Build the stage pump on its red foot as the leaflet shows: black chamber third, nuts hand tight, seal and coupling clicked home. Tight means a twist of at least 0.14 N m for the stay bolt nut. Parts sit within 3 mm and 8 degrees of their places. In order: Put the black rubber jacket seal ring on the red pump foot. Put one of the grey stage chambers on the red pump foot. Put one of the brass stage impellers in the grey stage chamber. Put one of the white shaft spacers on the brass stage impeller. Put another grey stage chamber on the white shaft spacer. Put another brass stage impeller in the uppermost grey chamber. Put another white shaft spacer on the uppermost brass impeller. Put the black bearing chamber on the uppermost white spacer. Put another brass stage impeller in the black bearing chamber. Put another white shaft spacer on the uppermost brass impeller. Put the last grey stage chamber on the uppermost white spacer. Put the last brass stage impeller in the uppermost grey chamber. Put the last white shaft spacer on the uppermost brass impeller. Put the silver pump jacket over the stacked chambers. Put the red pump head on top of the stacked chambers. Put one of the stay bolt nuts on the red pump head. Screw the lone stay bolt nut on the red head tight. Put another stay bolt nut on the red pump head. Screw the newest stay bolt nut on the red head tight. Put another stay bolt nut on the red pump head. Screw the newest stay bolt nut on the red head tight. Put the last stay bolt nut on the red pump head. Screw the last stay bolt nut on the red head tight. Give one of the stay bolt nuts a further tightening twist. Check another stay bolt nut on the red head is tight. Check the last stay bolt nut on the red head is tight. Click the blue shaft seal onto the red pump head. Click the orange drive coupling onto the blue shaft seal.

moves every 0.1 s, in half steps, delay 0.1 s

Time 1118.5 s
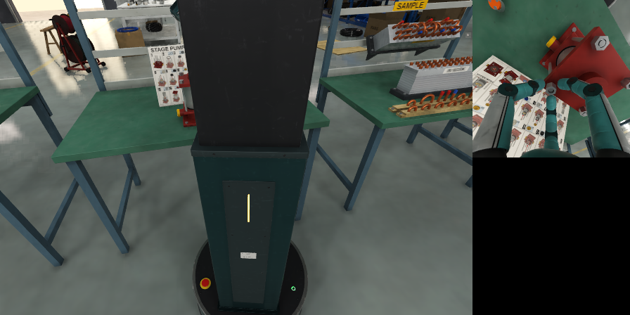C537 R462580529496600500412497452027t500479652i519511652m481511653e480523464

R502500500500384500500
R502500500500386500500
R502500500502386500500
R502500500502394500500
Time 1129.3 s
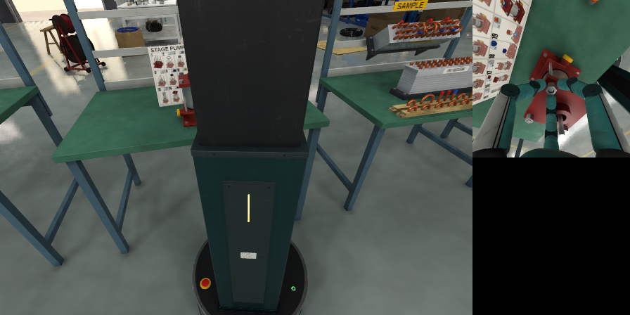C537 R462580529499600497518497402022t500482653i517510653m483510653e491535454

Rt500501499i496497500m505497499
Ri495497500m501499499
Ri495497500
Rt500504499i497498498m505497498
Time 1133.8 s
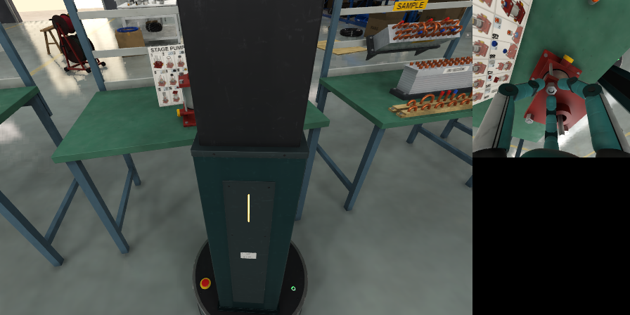C537 R462580529499600498518498402025t500480653i518510653m481511652e491535453

Rt500505500i495497500m504498500
Rt500505500i495497500m504498500
Rt500501500i495497500m504498500
Ri499499499m502499500
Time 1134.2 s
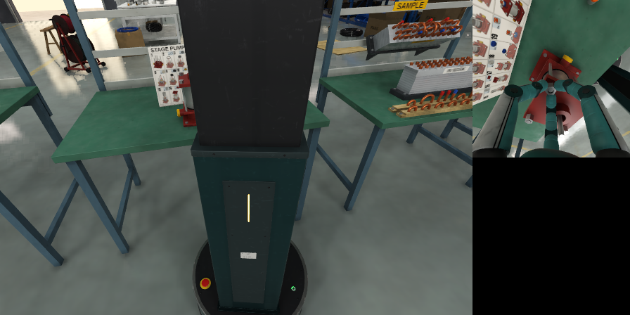C537 R462580529499600497518497402015t500484653i513507653m485508653e491535454

Rt500506497i494497496m505497497
Rt500511495i489494493m510494494
Rt500514494i486492492m513492492
hold
R500498498500502500500t500512494
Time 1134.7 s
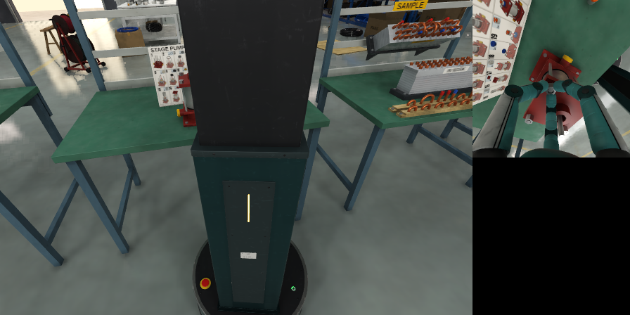C537 R462581529499600497518497402012t500486653i511507652m487508652e491535454

R500498498500508500500
R500498498500524500500
R500498498500546502500
R500498498500576500500
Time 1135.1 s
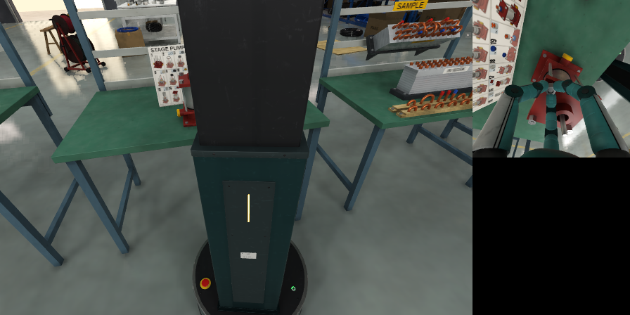C537 R462581529499600497506497400012t500486653i511506652m487508652e491535454

R500498498500600500500
R498500498500612500500
R498498498500616500500
R498498500500616500500
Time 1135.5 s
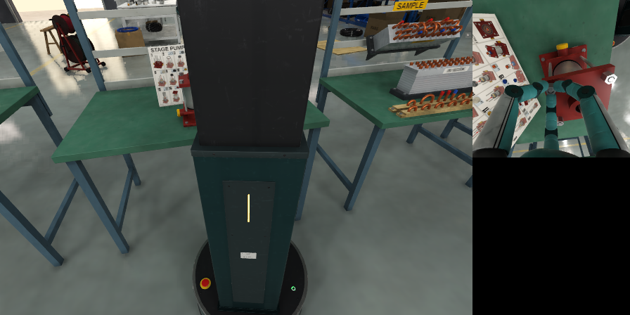C537 R462581529496600499439497421012t500486653i511506652m487508652e485531457

R498498500498614500500
R498498500498614500500
R500498500500610500500
R500498500500592500500
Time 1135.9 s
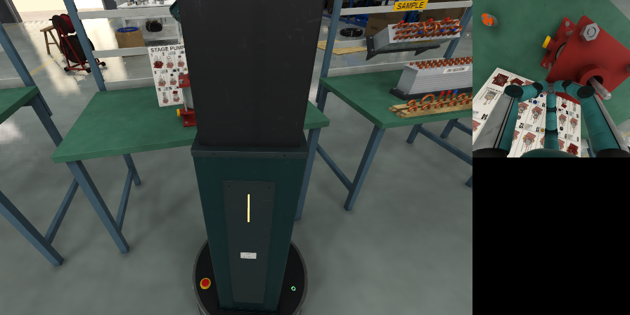C537 R462581528496600502400497493012t500486652i511506652m487508652e478520467

R500498500500566500500
R502498500498536500500
hold
R502498500500502500500
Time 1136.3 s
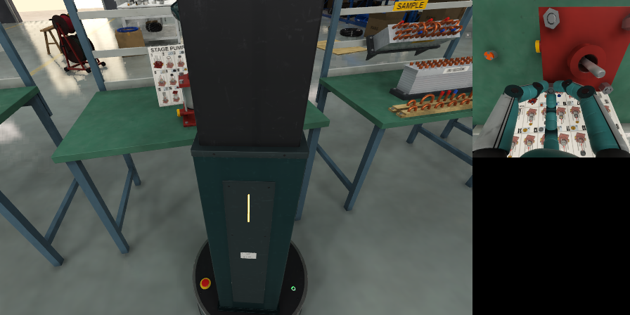C537 R462581528498600502406497533012t500486652i511506652m487508652e476508475

hold
hold
R502498500500496500500t500509496i490494495m509494495
R502498500500494500500t500503499i497498499m503498499
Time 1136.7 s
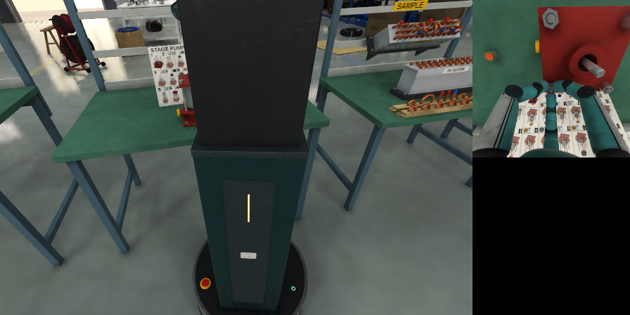C537 R462581528498600503406497533012t500486652i511507652m487508652e476508476

R502498500500494500500t500499500i501500500m499500500
R502498500500486500500t500499500m499501500
R502500500500454500500t500498499i501501499m499501499
R500500500500420500500t500498499i501501499m498501499
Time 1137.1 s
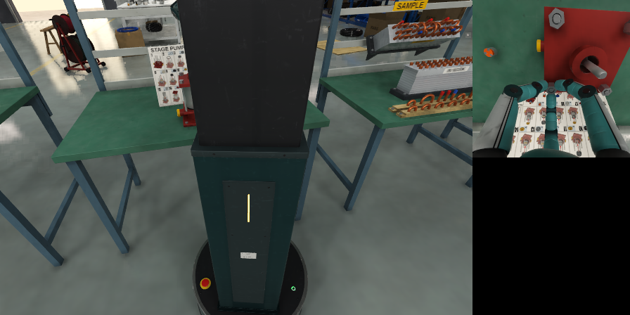C537 R462580529498600502403497524016t500484653i514508653m485509652e476509475

R500500498500398500500t500494500i505503499m495503500
R500500498502388500500i506503499
R502500498502386500500m498501501
R502500500500386500500i502501501
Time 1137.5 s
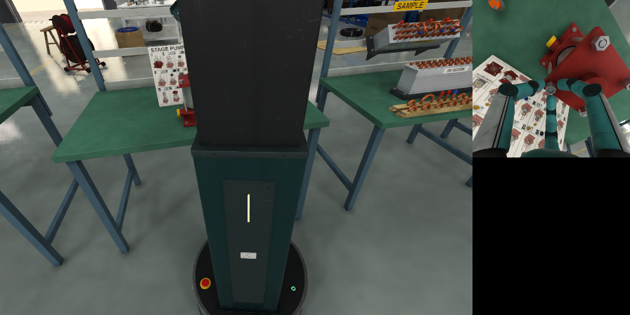C537 R462580529496600500413497451027t500478653i518511652m481511652e480523464

R502502500500386500500i500500501
R502502500502384500500
R502500500502386500500
R502500500502392500500
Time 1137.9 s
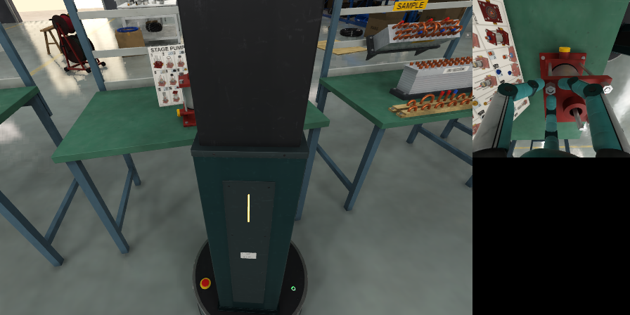C537 R462580529498600497478497403028t500478653i519511653m481511653e487533455

R500500502502432500500
R500500502500474500500
R500500500
hold
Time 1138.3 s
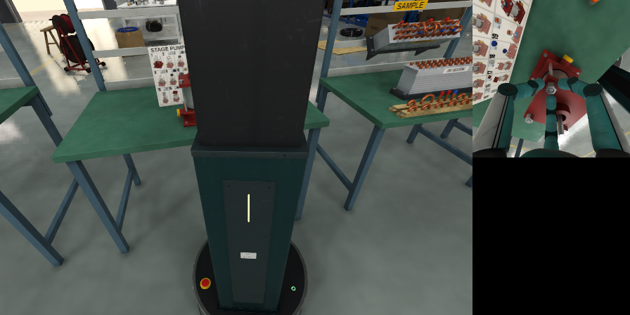C537 R462580529499600497519497402027t500478653i519511653m481511653e491535454

Rt500503500i497498500m503498500
Rt500505500i495497500m505497500
Rt500505500
Rt500505500i495497500m505497500
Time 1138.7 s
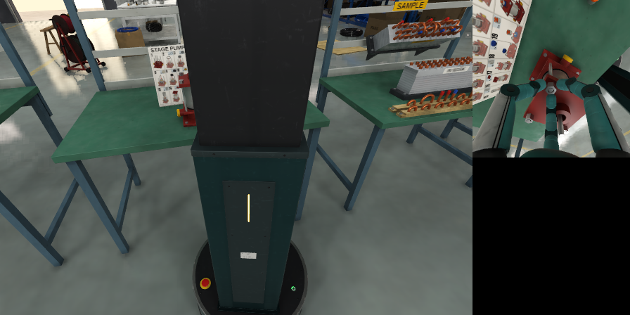C537 R462580529499600497518497402020t500482653i516509653m484509653e491535454

Rt500505500i495497500m505497500
Rt500501500i495497500m501500500
Rt500502499i498499499m503498498
Rt500506497i493496496m508495496
Rt500510495i490494493m512493493
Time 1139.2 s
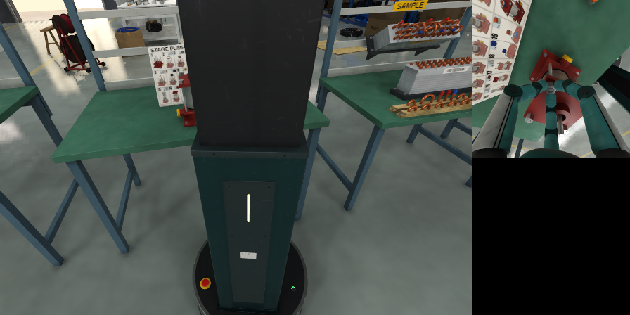C537 R462580529499600497518497402014t500484653i512507653m486508653e491535454

Rt500509496i490494494
Rm511493494
R500500500500502500500
R500500500500508500500
R500500500500524500500
R500500500500546500500
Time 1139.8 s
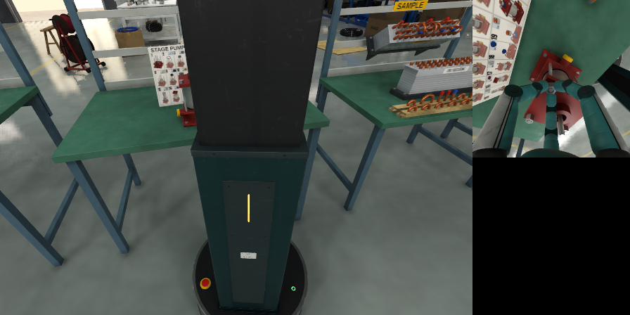C537 R462580529499600497516497401012t500485652i512507652m487507653e491535454

R500500498500576500500
R500500498500600500500
R500500498500612500500
R500500500500616500500t500510495i489493493m513492493
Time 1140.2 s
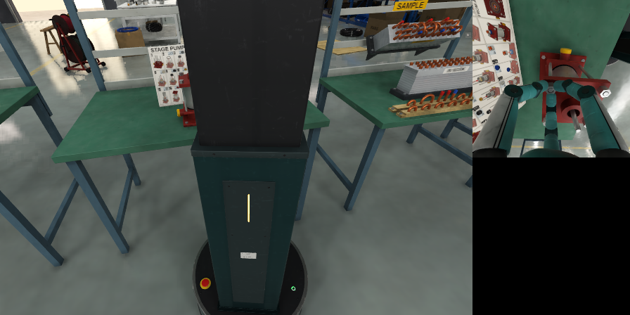C537 R462580529497600498466497406012t500485653i512507652m487507653e487533455

R500500500500616500500t500511495i488493493m514491492
R500500500500614500500i487492492m515491491
R500500500498614500500t500511495
R500498500498610500500
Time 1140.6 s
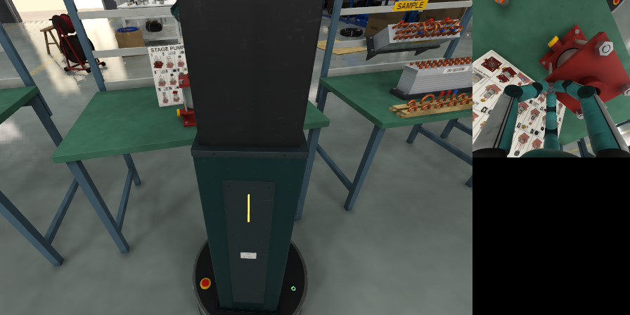C537 R462581529496600501407497463012t500485652i511507652m487507653e480524464

R502498500498592500500m514491492
R502498500500568500500
R502498498500536500500
R502498498500512500500
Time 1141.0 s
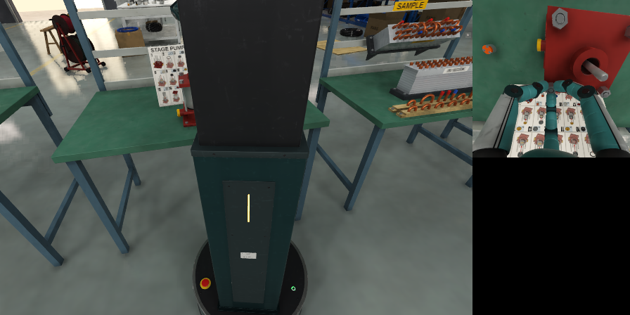C537 R462581529498600503404497528012t500486652i512507652m487507653e476510474

hold
hold
R502498498500496500500t500508496i490494494m511493494
R502498498500494500500t500503499i496498498m504497498
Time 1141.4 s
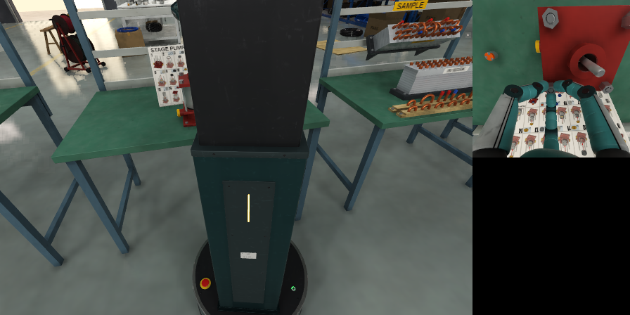C537 R462581529498600503406497534012t500486652i512507652m487507653e476508475

R502500498500492500500t500499500i501500500m499500500
R502500498500484502500t500499500
R500500500500452502500t500498500i501501500m499501500
R500500502502418500500t500497500i502501500m499501500
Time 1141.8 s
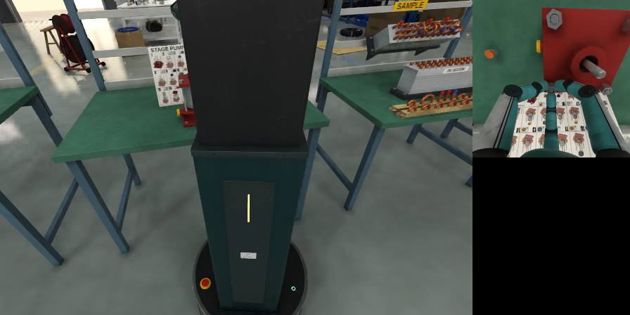C537 R462580528498600502404497528015t500485653i513508653m485509653e476510474

R500500500502398500500t500494500i505503499m496503499
R502500500500388500500i506503499
R502500500500386500500
R502500500502384498500i502501501
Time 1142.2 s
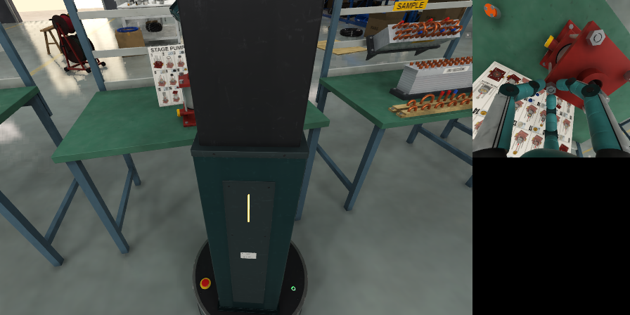C537 R462580529496600500408496461025t500479653i517510652m482510652e480523464

R502502500502384500500
R502502500502386500500
R502500500500386500500
R500500500502394500500
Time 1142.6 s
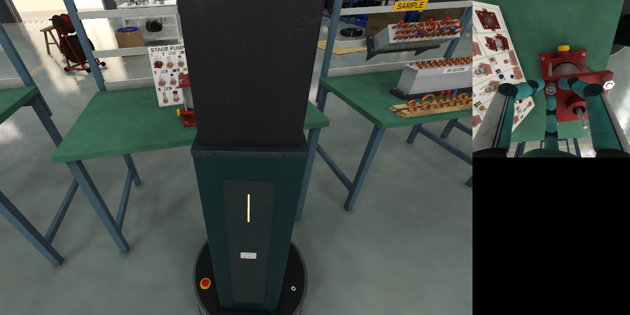C537 R462580529497600497468497405028t500478653i520511653m481511652e487533455

R500500502502432500500
hold
R500500500500496502500
hold
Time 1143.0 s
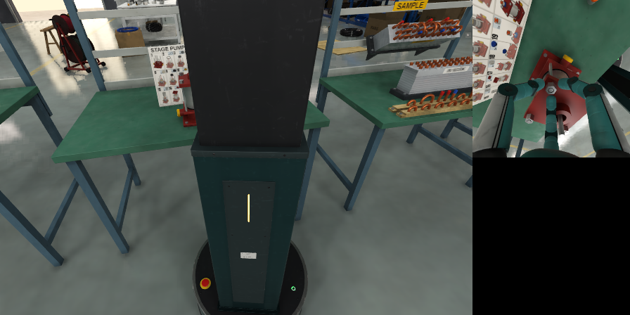C537 R462580529499600497518497402028t500478653i519511653m481511652e491535454

R502500500500500500500
hold
Rt500503500i497498500m502499500
Rt500505500i495497500m504498500
Rt500505500i495497500m504498500
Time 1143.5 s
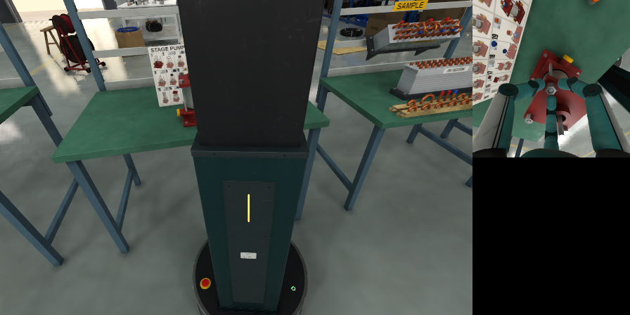C537 R462580529499600497518498402025t500480653i518510653m481511652e491535454

Rt500505500i495497500m504498500
R500500498t500505500i495497500m504497500
Rt500505500i495497500m504497500
Rt500502499i498499499m501499499
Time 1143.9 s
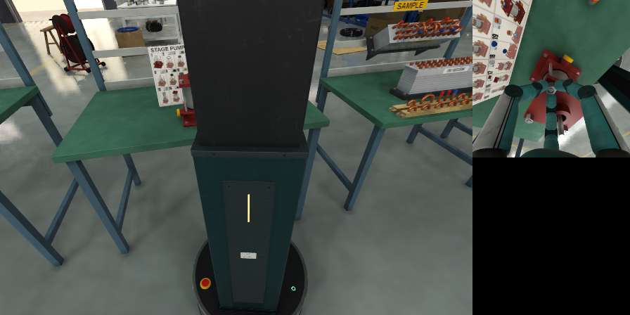C537 R462580529499600497518498402015t500485653i513507653m485508653e491535454

Rt500505497i493496496m506496497
Rt500510495i488493493m511493494
Rt500513494i486492491m514492492
Rt500512494
R500500500500502500500
R500498500500508500500
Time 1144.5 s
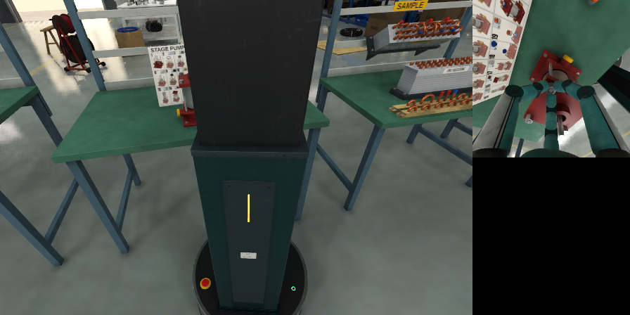C537 R462581529499600497518498402012t500486653i511506652m487508652e491535453

R500498498500524500500
R500498498500546500500
R500498498498576500500
R500498498498600500500
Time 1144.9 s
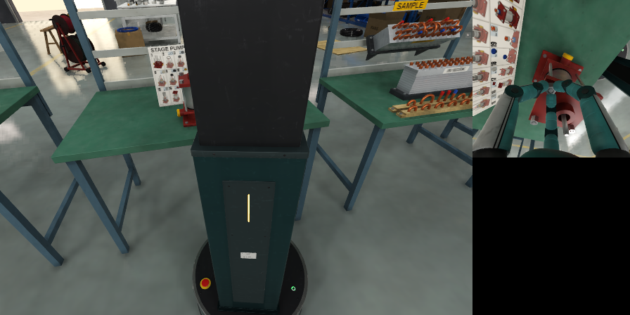C537 R462581529498600497500497400012t500486653i511506652m487508652e490535454

R498498498500612500500
R498498498500614500500
R498498498500614500500
R498498500500616500500
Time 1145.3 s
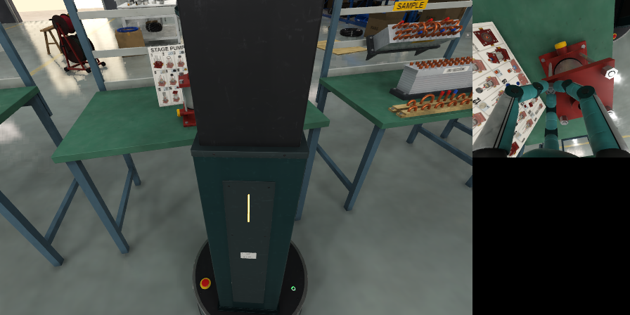C537 R462581529496600499431497428012t500486652i511506652m487508652e484529459

R498498500500616500500
R500498500498610500500
R500498500498590500500
R500498500498566500500
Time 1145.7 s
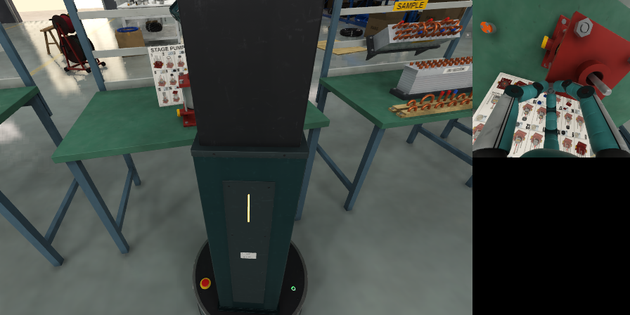C537 R462581528497600502400496503012t500486652i511506652m487508652e478516470

R500498500500536500500
R502498500500514500500
hold
hold
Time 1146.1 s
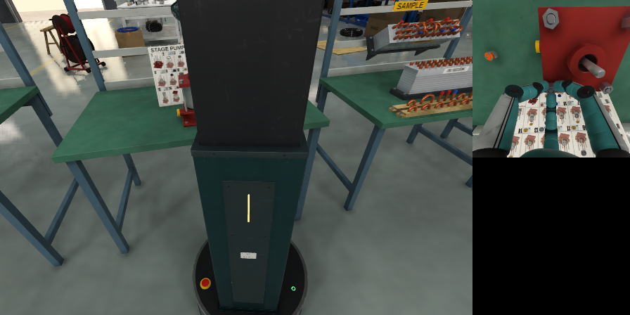C537 R462581528498600503406497534012t500486652i511507652m487508652e476508475

R502498500500496500500t500508496i490494494m510493494
R502498500500494500500t500503499i497498499m503498499
R502498500500492500500t500499500i501500500m499500500
R502498500500486500500t500499500m499501500
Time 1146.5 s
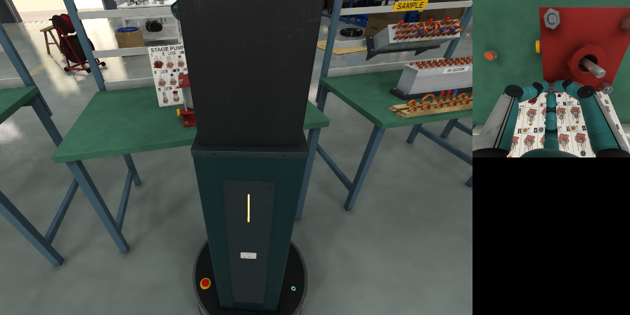C537 R462581528498600503405497532013t500486652i512507653m486508652e476508475

R500500500500454500500t500498499i501501499m499501499
R500500502502420500500t500498499i501501499m498501499
R500500500502398500500t500494500i505503499m495503500
R502500498500390500500t500494500i506503499
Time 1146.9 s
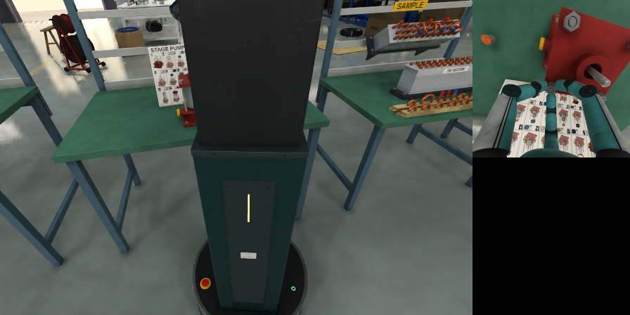C537 R462580529497600502400497500018t500483652i514508653m485509652e477516470

R502500498500386500500i505503500m498501501
R502500500500384500500t500499500i502501500
R502502500500384500500
R502502500502384500500
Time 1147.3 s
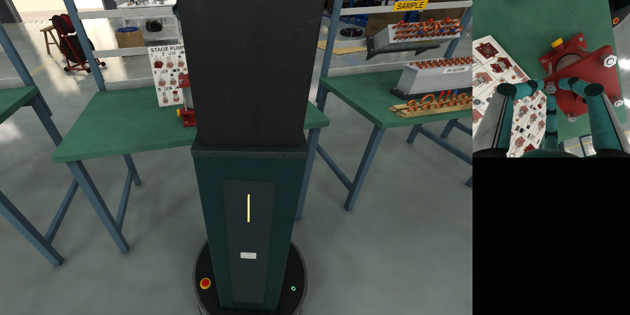C537 R462580529496600498432496427029t500477652i520511652m481511653e483529459

R502500500502386500500
R502500500502394500500
R500500500502432500500
hold
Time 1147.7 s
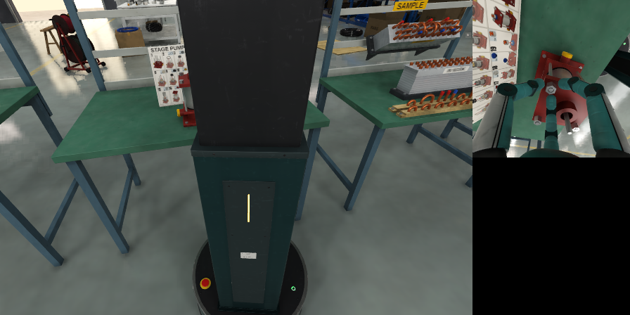C537 R462580529499600497507497400028t500478652i520511652m481511653e490535454

R500500500
hold
Rt500502500i499499500m503498499
Rt500504500i497498500m505497499
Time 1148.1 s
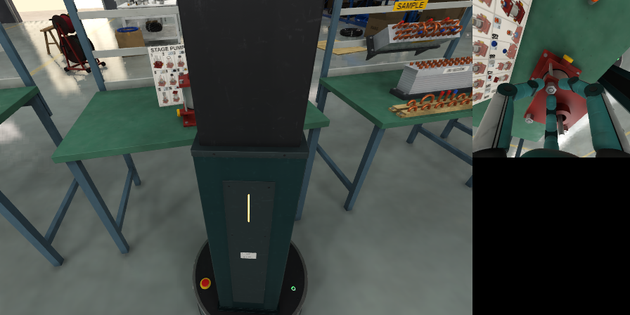C537 R462580529499600497518498402028t500478652i520511652m481511653e491535454

Rt500504500
Rt500504500i497498500m504498500
Rt500504500i496498500m504498500
Rt500504500m499500500
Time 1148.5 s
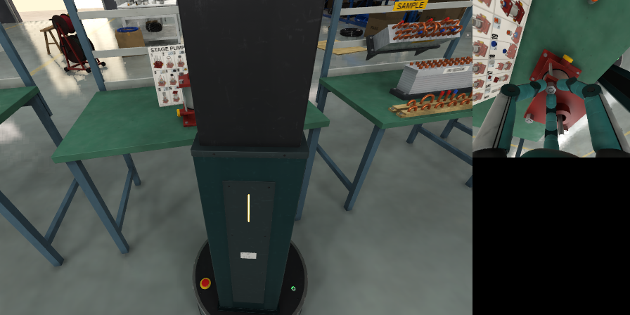C537 R462580529499600497518497402019t500482652i517510652m485508652e491535454

Rt500500501i496498500
Rt500499500i496498501
Ri496498500
Rt500503499i498499499m502499499
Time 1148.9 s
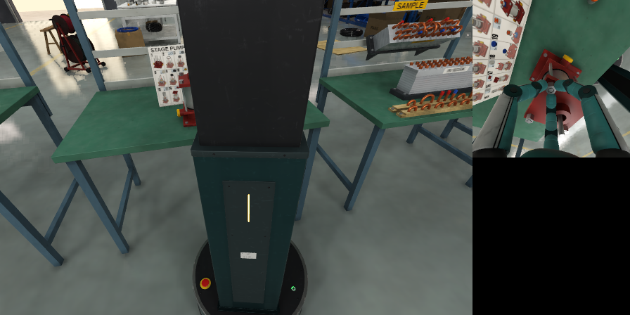C537 R462580529499600497518497402016t500483653i513507653m485509652e491535454

Rt500507497i495497496m507496497
hold
Rt500507497i493496496m507496497
Rt500507497i492495496m508496496
R500500500500506500500t500508497i491495495m509495496
R500500500500524500500
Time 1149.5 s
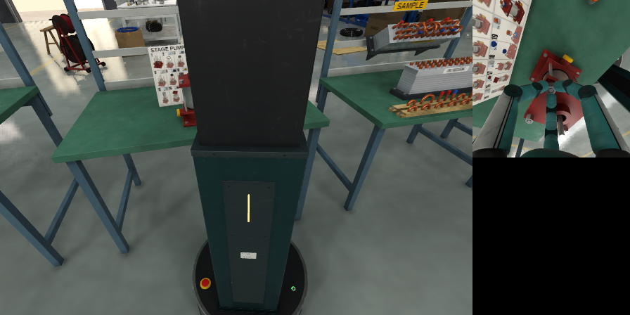C537 R462580529499600497518497402013t500485652i512507652m486508652e491535454

R500498498500546500500
R500500498498576500500
R500500498498600500500
R498500498500612500500t500509496i491495495m510495495
